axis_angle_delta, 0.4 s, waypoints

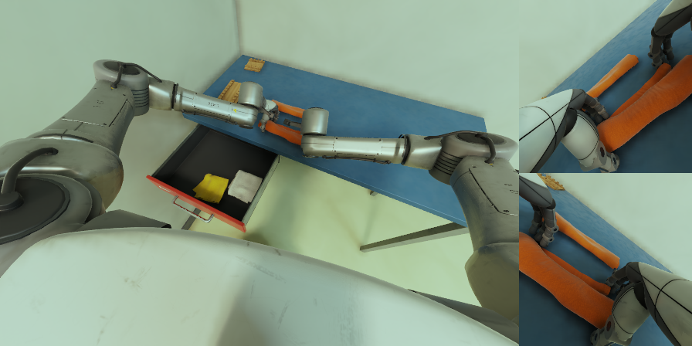R 651 -61 148, 0 0 -100, 97 -26 1, 77, tips 11 6 134, 25 98 135, 7 100 135, -11 101 131. L 703 118 149, -1 0 -100, -94 35 1, 67, tips 12 -10 134, 24 -92 135, 6 -95 136, -12 -96 131. Base. Head 14 60. Camera 122 17 729, 48 12 -87, 24 -97 0

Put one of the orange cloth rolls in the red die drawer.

right position: -0.1 0.1 0.1; rotation: 0.58 0.54 0.61 0.6; gripper: 7.6; thumb: -0.1 -0.2 0.0; index: 0.0 0.1 0.0; middle: -0.1 -0.1 0.0; ring: 0.0 -0.5 0.0
left position: 0.0 0.0 0.0; rotation: 0.11 -0.98 0.15 0.2; gripper: 6.3; thumb: 0.0 -0.2 0.0; index: 0.0 0.4 0.0; middle: 0.0 0.3 0.0; ring: 0.0 0.4 0.0
base: 0.0 0.0 0.0
